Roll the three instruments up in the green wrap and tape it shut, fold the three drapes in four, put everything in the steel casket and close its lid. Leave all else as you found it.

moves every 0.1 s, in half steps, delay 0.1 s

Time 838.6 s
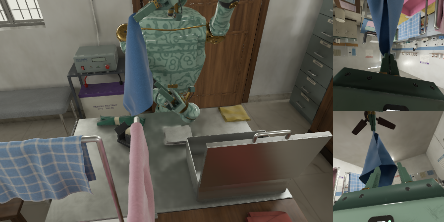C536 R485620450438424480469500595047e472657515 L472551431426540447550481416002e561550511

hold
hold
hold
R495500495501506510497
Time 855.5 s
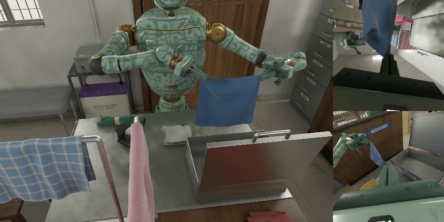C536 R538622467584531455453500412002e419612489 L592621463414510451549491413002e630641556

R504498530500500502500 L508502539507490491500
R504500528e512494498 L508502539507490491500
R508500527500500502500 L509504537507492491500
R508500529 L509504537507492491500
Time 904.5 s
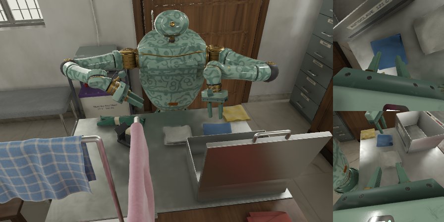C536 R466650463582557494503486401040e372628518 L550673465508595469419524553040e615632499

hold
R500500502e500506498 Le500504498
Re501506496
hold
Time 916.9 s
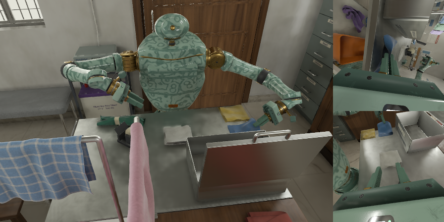C536 R466650463582557494503486401040e371631517 L597684461420550468448415496003e635664550

L474452502501500482500
L476454501499500482500
L476454501499500482500
L472448500501498480500e508448483
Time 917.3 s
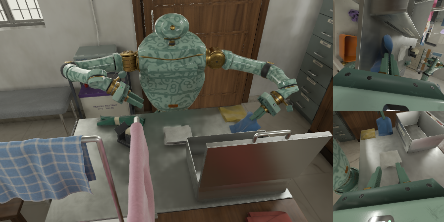C536 R466650463582557494503486401040e371631517 L591674461428562469436423496003e638653549

L469444496503498477500e501474465
L469442494503498477500e493502449
R500500500 L467442493501498478500
L467440495501498478500
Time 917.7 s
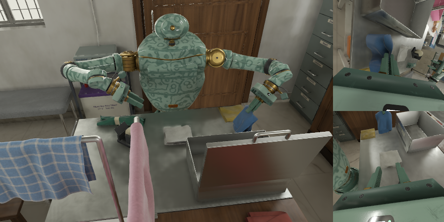C536 R466650463582557494503486401040e371631517 L585663460439573469424435493003e638648542

L467442495501500478500
L468442488501500480500
L469444484502500484500
L471446484500500486500
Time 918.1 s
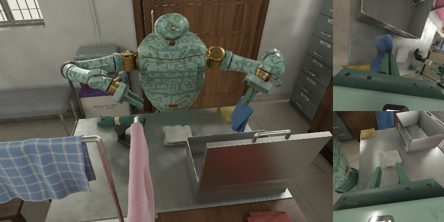C536 R466650463582557494503486401040e371631517 L578650459453583470415449492003e634646526

L471446484500500486500
L471446484500498488500
L471448484500500488500
L473448484500500486500
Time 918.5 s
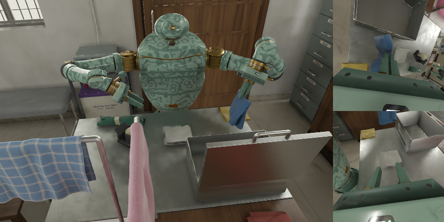C536 R466650463582557494503486401040e371631517 L571639455462588470410458491003e628638513

L476450485500500488500
L483468492499500492500
hold
hold
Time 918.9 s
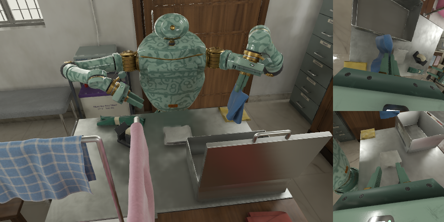C536 R466650463582557494503486401040e371631517 L566629451470591471406466492003e622628505

hold
hold
hold
hold
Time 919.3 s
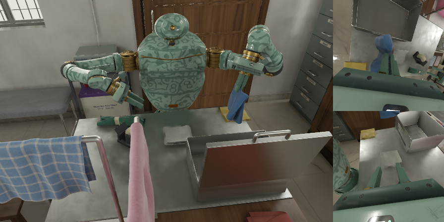C536 R466650463582557494503486401040e371631517 L566629451470591471406466492003e622628505

hold
hold
hold
hold
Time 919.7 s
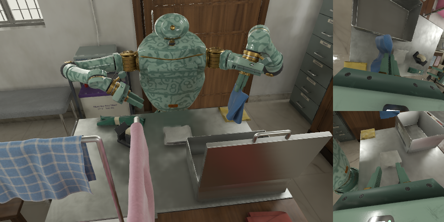C536 R466650463582557494503486401040e371631517 L566629451470591471406466492003e622628505

hold
hold
hold
hold
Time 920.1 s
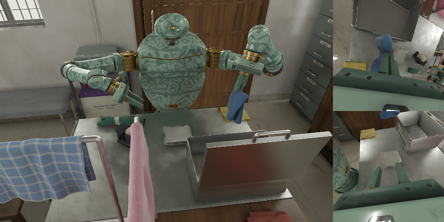C536 R466650463582557494503486401040e371631517 L566629451470591471406466492003e622628505

hold
hold
L488498475
L476498449
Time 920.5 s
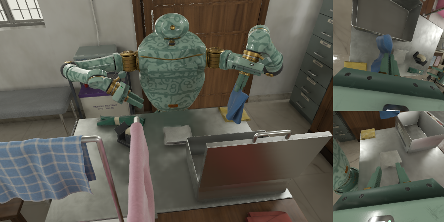C536 R466650463582557494503486401040e371631517 L566629451470591471406466492003e622628505

L471500440502498500500
L473500441500498500500
L474500443
L473500441
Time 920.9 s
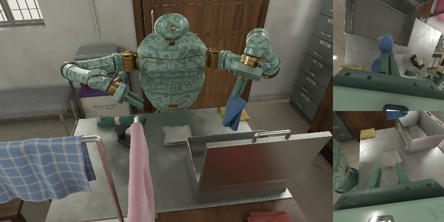C536 R466650463582557494503486401040e371631517 L562630441470591472406466491003e613627497

L471500440e446502459
L471500442e444504462
L473502441498498500500
L471504442498498502500
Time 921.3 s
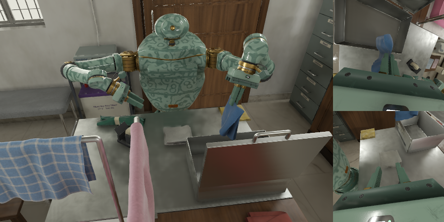C536 R466650463582557494503486401040e371631517 L555630426469591472406466491003e602626488

L472504443
L472506443496500503500
L471506442497500505500
L472508443
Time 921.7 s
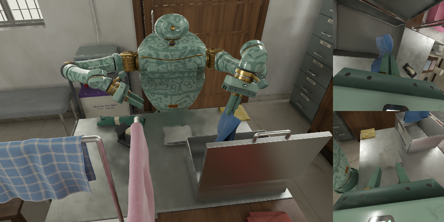C536 R466650463582557494503486401040e371631517 L549631414468590472407464491003e589625482

L472518458
L471528470496498503500
L472534474
L472534474499500504500
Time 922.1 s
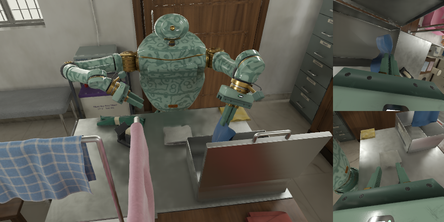C536 R466650463582557494503486401040e371631517 L542636404466590471408462491003e578624479

L472534476
L473532478498500502500
L477530483498500502500
L482526488
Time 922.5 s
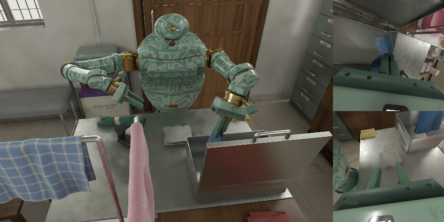C536 R466650463582557494503486401040e371631517 L536644398464589471409460491003e572626478

L484524490
L485524492498500502500
L485526492
L485526492
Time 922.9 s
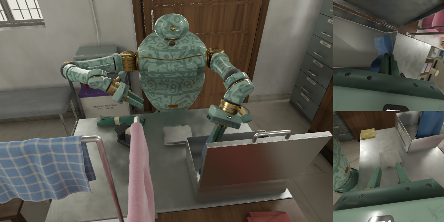C536 R466650463582557494503486401040e371631517 L532650396463588471409459491003e569629477

L483524492
L485522494500500502500
L492514497
hold
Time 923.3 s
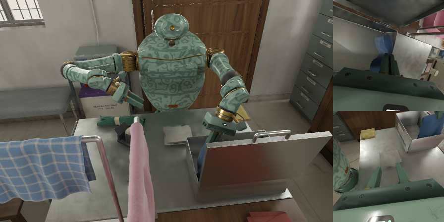C536 R466650463582557494503486401040e371631517 L529655394462588471410458491003e566631477

hold
hold
hold
L500498500
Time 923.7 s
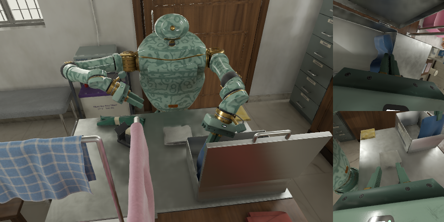C536 R466650463582557494503486401040e371631517 L529656394462587471410457491003e566631477

hold
hold
hold
hold
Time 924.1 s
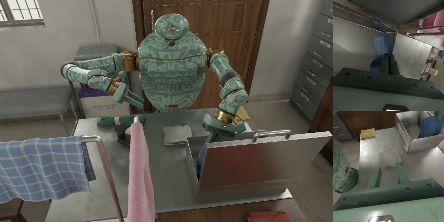C536 R466650463582557494503486401040e371631517 L528656394462588471410457491003e566631477

hold
hold
hold
hold
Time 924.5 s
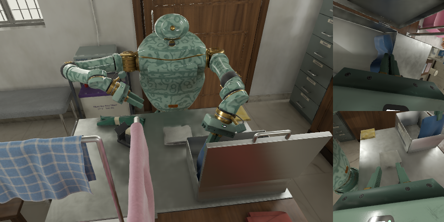C536 R466650463582557494503486401040e371631517 L528656394462588471410457491003e566631477

L500498502
L500500502
L504510501
L508520503
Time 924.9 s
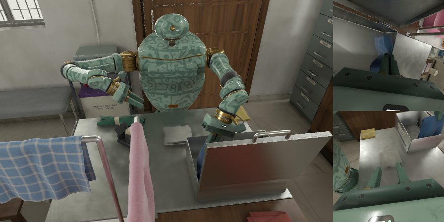C536 R466650463582557494503486401040e371631517 L528656394462588471410457491003e566631477

L510524503500500498500
L512524502
L519520503500500500500
L529518504500500502500
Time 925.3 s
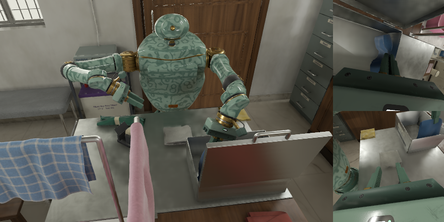C536 R466650463582557494503486401040e371631517 L531661394462588470410458491003e569635477

L535516503499500504500
L533516503
L531516504500500502500
L527516504
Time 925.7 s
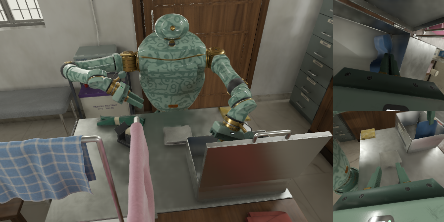C536 R466650463582557494503486401040e371631517 L537665394461587470410456491003e575640478

L525516504
L527516504500500502500
L527516504
L527516502
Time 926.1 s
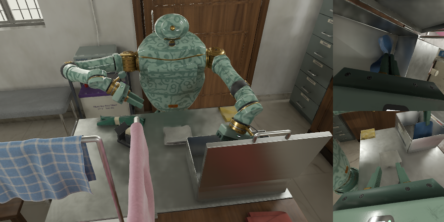C536 R466650463582557494503486401040e371631517 L543669395460587470411456491003e580644479

L525522502
L525526504
L527528504
L527528504
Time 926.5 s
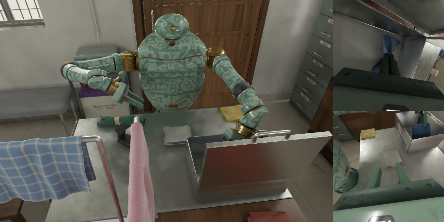C536 R466650463582557494503486401040e371631517 L548673395459586470411455491003e583647480

L525528504
L525526504
L514514502
L504504501
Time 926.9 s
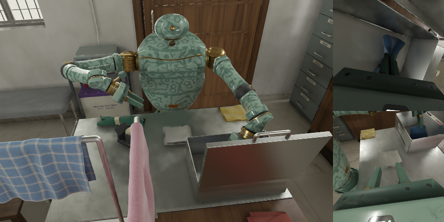C536 R466650463582557494503486401040e371631517 L554680396459586470411455491003e587651482

hold
hold
hold
L502500502
L504502501
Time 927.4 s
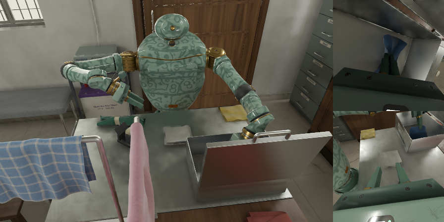C536 R466650463582557494503486401040e371631517 L555681396459586470411455491003e587651482

L506504501
L506506501
L507508503
L508508503
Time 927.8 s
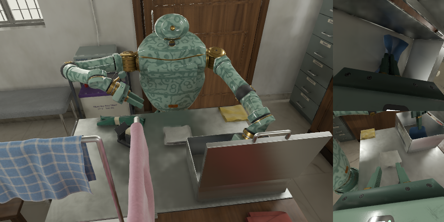C536 R466650463582557494503486401040e371631517 L556682396459586470411455491003e587652482

L508508501
L506508501
L505508503
L507506503
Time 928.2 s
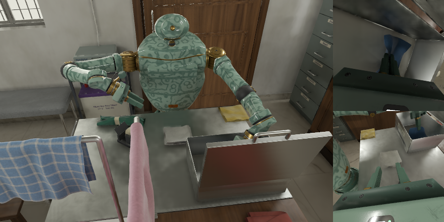C536 R466650463582557494503486401040e371631517 L558685396459586470411455491003e588653483

L508506501
L508508501
L506508501
L507506503498500498500
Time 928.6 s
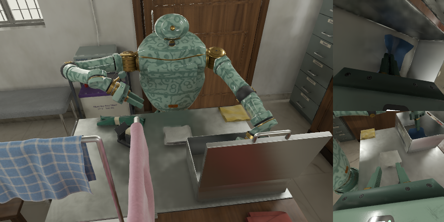C536 R466650463582557494503486401040e371631517 L559686396459586470411455491003e589654483

L508508503
L508508503
L506508501
L506508501
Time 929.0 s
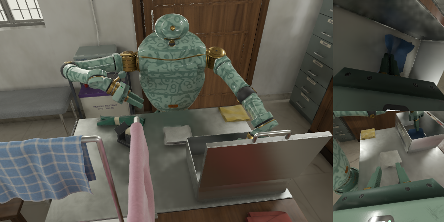C536 R466650463582557494503486401040e371631517 L561688397460586469411456491003e590655484

L506508501
L508508503500500498500
L507508503
L506508501502500498500
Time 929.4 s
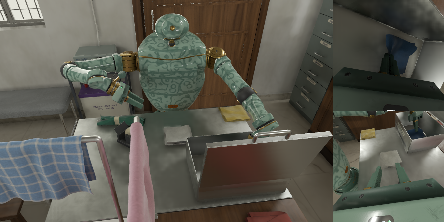C536 R466650463582557494503486401040e371631517 L563691397461587469411456491003e590656484

L506508501
L506506501500500498500
L504504501
hold
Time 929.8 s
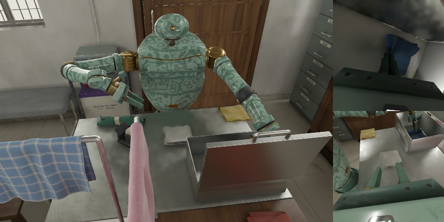C536 R466650463582557494503486401040e371631517 L564692397461587470410457491003e590656485

hold
L500500502500500500510
L500500502500502500509
hold
L500496500502500498506
